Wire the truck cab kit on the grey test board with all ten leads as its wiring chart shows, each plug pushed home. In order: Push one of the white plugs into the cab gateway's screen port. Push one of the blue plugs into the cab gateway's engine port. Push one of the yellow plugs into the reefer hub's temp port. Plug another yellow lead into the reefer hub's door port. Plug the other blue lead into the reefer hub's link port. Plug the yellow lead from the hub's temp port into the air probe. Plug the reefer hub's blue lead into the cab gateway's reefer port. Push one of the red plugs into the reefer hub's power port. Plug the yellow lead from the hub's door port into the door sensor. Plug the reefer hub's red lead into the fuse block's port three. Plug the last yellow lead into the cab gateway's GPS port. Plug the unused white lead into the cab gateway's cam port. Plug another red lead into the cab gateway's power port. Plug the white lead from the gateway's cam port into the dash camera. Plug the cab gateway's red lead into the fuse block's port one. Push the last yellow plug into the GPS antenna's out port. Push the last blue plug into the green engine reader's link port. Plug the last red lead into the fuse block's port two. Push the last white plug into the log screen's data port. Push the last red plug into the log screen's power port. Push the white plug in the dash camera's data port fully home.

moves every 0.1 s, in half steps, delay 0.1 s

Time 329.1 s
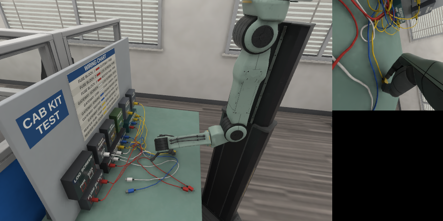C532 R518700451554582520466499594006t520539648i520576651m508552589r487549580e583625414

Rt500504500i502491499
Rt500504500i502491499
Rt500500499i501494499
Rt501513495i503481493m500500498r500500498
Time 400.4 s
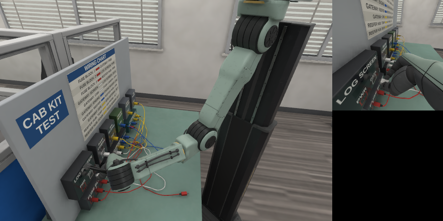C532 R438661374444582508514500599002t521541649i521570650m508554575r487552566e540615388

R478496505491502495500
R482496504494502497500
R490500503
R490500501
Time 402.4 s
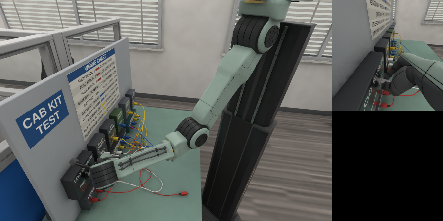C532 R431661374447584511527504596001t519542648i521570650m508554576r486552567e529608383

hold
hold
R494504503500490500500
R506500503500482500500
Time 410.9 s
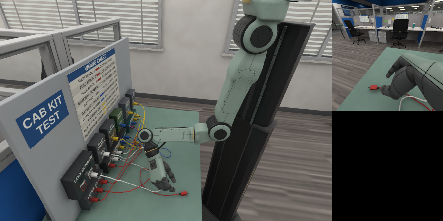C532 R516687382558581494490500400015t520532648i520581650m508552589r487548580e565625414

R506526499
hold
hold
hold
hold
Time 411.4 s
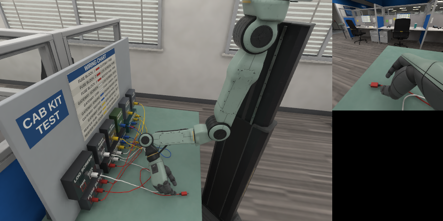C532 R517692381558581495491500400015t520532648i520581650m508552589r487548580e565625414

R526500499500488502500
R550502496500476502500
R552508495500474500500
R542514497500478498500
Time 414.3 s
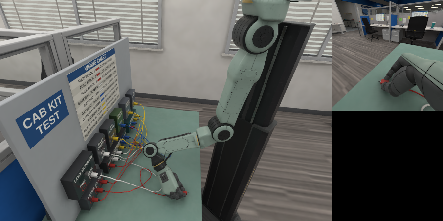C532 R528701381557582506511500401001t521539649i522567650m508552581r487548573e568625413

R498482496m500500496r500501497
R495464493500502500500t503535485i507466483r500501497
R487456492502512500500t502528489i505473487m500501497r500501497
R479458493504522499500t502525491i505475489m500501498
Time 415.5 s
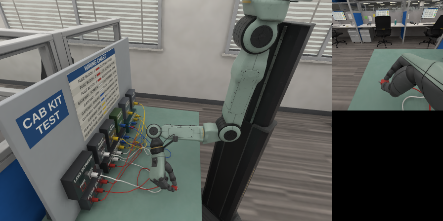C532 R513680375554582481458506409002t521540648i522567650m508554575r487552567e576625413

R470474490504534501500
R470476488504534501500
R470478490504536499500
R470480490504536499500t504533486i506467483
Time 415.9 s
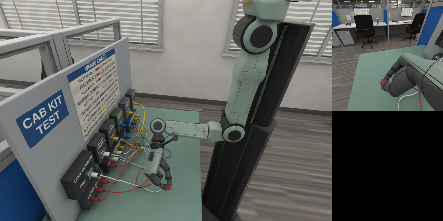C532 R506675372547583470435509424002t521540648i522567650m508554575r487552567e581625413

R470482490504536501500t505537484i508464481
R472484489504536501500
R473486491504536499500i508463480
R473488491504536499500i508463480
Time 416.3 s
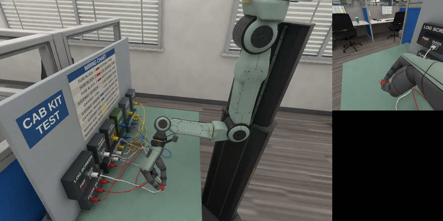C532 R499671370538584461417512445002t521540648i522567650m508554575r487552567e586625413

R471488494506536501500
R473488493506536501500
R473490493504536499500
R473492493502536500500
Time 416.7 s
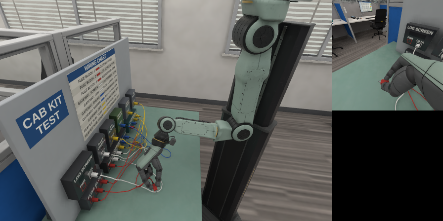C532 R493668368528585456406514468002t521540648i522567650m509554575r487552567e590624414

R475492493502536502500
R475490493504536501500
R475490493504536501500
R475490493502536502500
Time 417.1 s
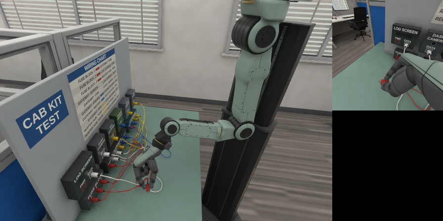C532 R486666366513587452401514499002t521540648i522567650m509554575r487552567e592624416

R477492491502536502500
R477492491502536502500
R477494491502536502500
R476494489502536502500
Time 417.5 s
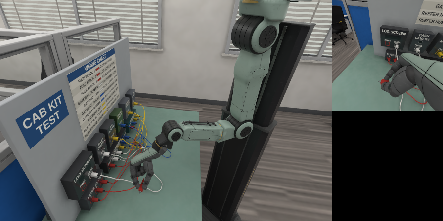C532 R480664365501587451404513523002t521540648i522567650m508554575r487552567e591624418

R476494489502536502500
R477494491502536502500
R477494491502536504500
R477494491502536504500
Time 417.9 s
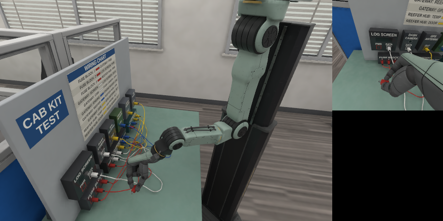C532 R474663363484588455415511552002t521540648i522567650m509554575r487552567e586625418

R479496491502536504500
R479494491503536506500
R481494492503536506500
R481496492502534504500
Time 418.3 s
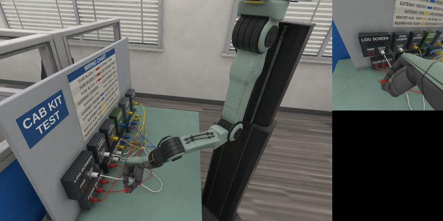C532 R468662361469588463433507574002t521540648i522567650m509554575r487552567e578625414

R481498490502534504500
R481498490503536506500
R481498490503536506500
R480496488501536504500
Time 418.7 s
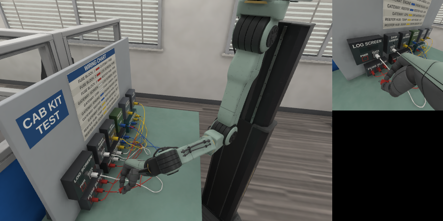C532 R464661360458587473452504588002t521540648i522567650m509554575r487552567e570625407

R480498488501536504500
R481498490501534504500
R482498488501534504500
R482498488502536504500
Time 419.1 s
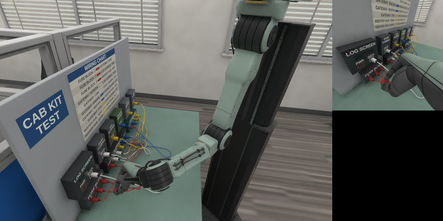C532 R459660358449585486478502597002t521540648i522567650m509554575r487552567e560623397

R480496488502536504500t505533486i507467483
R477494491502534504500t506537484i508464481
R459494497502528504500i508463480
R442496503500520502500t505533486i507466483
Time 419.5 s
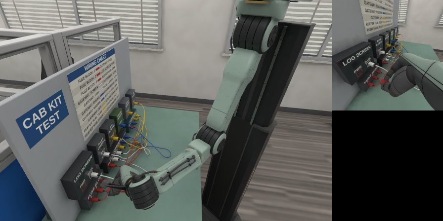C532 R454659356444583504508500600002t522539648i522567650m509554575r487552567e549617385

R437502508t505537484i508463480
R439506510500502500500
R450506506
R464504505
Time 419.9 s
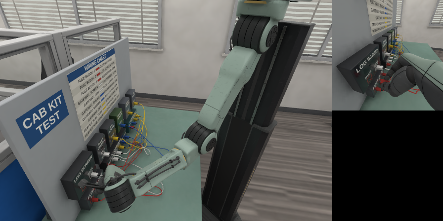C532 R440660358444582509515500599002t522539648i522567650m509554575r487552567e537611379

R482504502
Rt504534486i507466482
Rt503527490i506472487r500500499
Rt502520494i504479492m500500499
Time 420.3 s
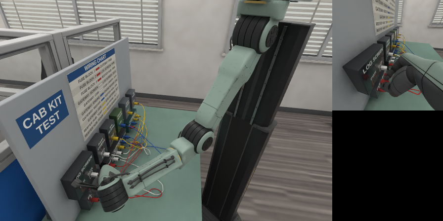C532 R436661359444582508514500599002t522539648i522567650m509554575r487552567e534609378

Rt501517495i503482493
Rt502517495
Rm500500501r500500501
hold
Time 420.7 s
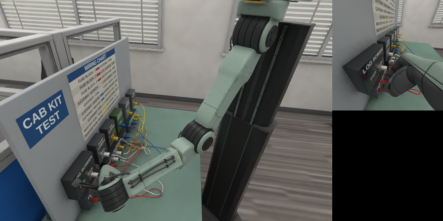C532 R436661359444582508514500599003t522538649i522567650m509554574r487552566e534609378

hold
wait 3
R490498503499502496500
R481496506499504494500
R481496506t502520494i504480492
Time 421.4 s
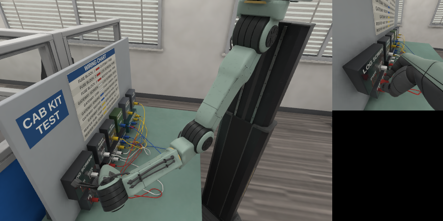C532 R436661359445583508515500599003t522538649i522567650m509554575r487552567e533608377

R488500503t501518495i503482493
R490500501
R490500501
R490500501
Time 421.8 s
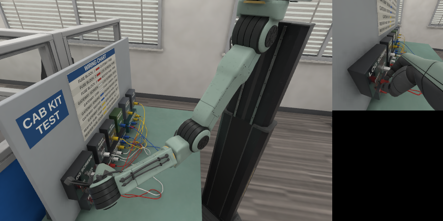C532 R432661360446584509516500599003t522538649i522567650m509554575r487552567e529606376

R488502502
Rt503522493i504478491
Rt504526491i505475489
Rt505529489i506471487
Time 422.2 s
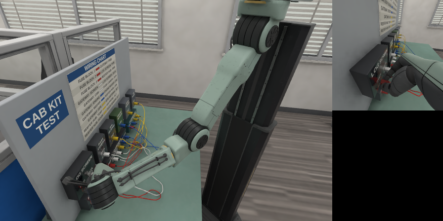C532 R431661360446584509516500599003t521538649i522567650m509554575r487552567e528605376

Rt505533487i506468484
Rt505536484i507465481
Rt506537484i508463480
hold
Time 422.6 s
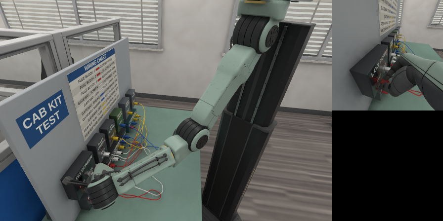C532 R431661360446584509516500599002t521539649i522567650m509554575r487552567e528605376

R494500501500502500500
R490502499500508500500
R484504498500514500500
R480504499500516500500
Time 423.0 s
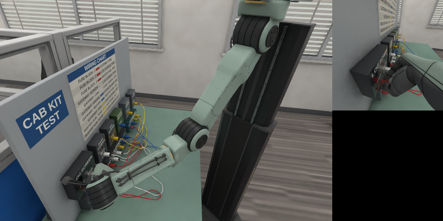C532 R431661360446584510518500598002t521539649i522567650m509554575r487552567e527603375

R478504499500514500500
R478504501498508500500
R478504503t504537483
R478504503500500500500
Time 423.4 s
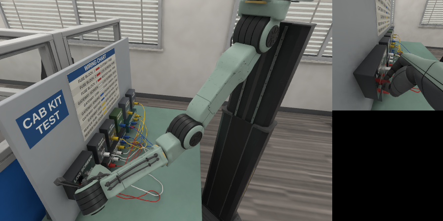C532 R429660360447584515528500596002t519540648i522568650m509554575r487552567e520597371

hold
hold
hold
R497504504498490500500
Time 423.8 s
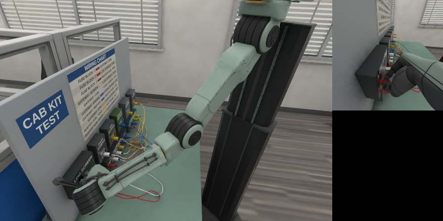C532 R428660360448584516528500596001t516542647i522569650m509554575r487552567e519596370

R507502505500484500500
R506500503500488500500
hold
hold
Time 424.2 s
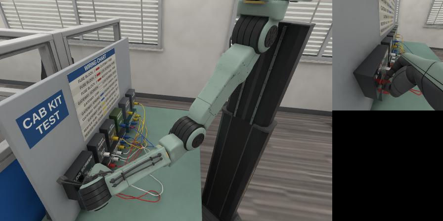C532 R429660360447584511521500598001t517541648i522568650m509554575r487552567e525602374

hold
hold
Rt503519494i504480492
Rt500499500i500499500
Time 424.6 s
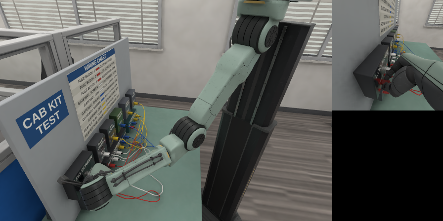C532 R429660360447584511521500598001t517541648i522568650m509554575r487552567e525602374

Ri499500500
Ri499501500
Rt500501499
Rt500500499i500501499
Rt500496499i499505499m500500501r500500501
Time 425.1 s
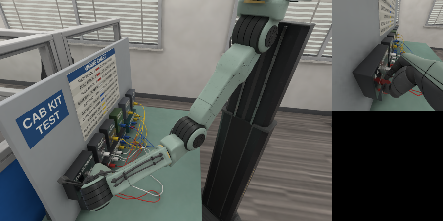C532 R429660360447584511520500598006t518538648i522570651m509554575r487552567e525602374

Rt500493500i498511499m500500502r500498505
R500500500t501493501m500499508r500499506
Rt501497501i499505500m499498510r500499506
R502492500t501501501m499499505r500499506
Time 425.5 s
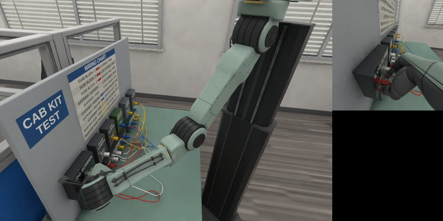C532 R429660360447584511520500598016t518532648i520579650m509554578r487551571e525602374

R510480499t501502500m500498505r500498505
R522472497i500499500m500499504r500498505
R534466496
R544468494m500501502
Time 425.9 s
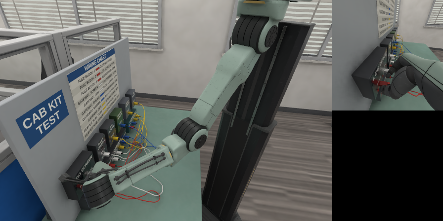C532 R432657360447584511520500598014t519532648i520581650m508551587r487549578e528604375

R548474494m500501502
R546480494
R540484495
R526490497
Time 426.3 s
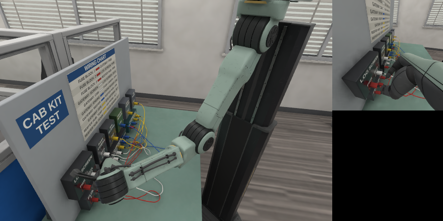C532 R442650359447584510520501598014t519533648i520580650m508552589r487548580e535609377

R512496498
hold
hold
hold
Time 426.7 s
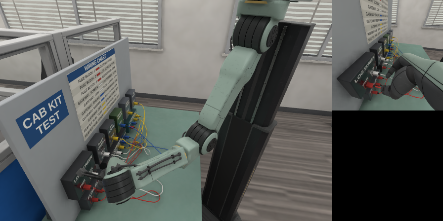C532 R446649358447584511520500598014t519533648i520580650m508552590r487548580e537611378

hold
R505500542500498502500
R513502583500496502500
R517502601500496502500
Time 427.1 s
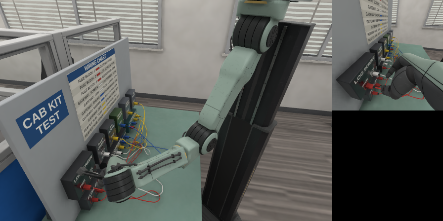C532 R446649359446584511520500598014t519533648i520580650m508552590r487548580e539612380

R515500601502496502500
R514500595502496502500
R513502587501498504500
R514502577502498504500
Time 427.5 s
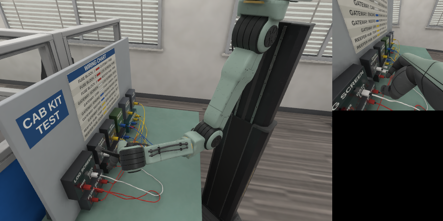C532 R449649383445583509516500599014t519533648i520580650m508552590r487548580e549620395

R513500569502498502500
R509500557
R506502546500500502500
R503500524
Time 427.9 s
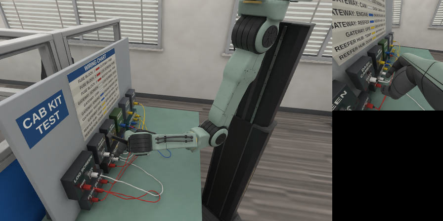C532 R452649399444583508514501599014t519533648i520580650m508552590r487548580e557623403

R501500506
R500500500502500500500
hold
hold
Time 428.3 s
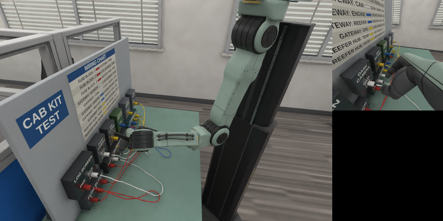C532 R452649402444582508514501599014t519533648i520580650m508552590r487548580e559623404

R472514504500506500500
R446528505500510500500
R442532505500510500500
R450530506500508500500
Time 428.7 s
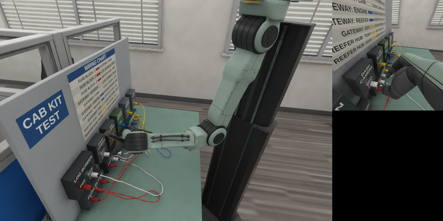C532 R446652403444582510518500598014t519533648i520580650m508552590r487548580e553622402

R466528504500506500500
R478526503
R488522503
R492518501
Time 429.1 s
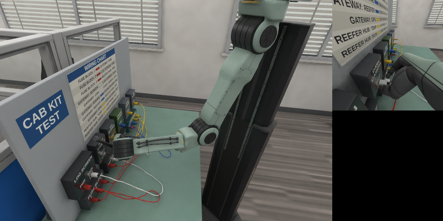C532 R438659404445582513523500597014t519533648i520580650m508552590r487548580e545619400

hold
R498502500
R500500500
hold
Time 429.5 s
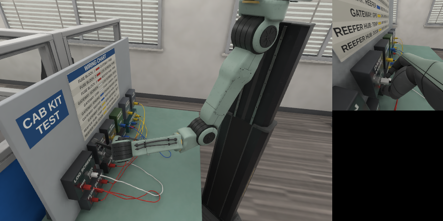C532 R436662404445582513522500597014t519533648i520580650m508552590r487548580e544619400

Ri500499500
Rt500504500i500496500
hold
Ri500495500
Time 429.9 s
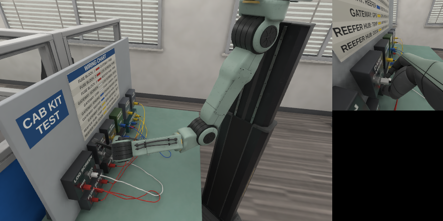C532 R437662404444582513522500597013t519533648i520579650m508552590r487548580e544619400

Rt500503500i500495500
Rt500503500
Rt500503500i501495500
Rt500503500i500500499
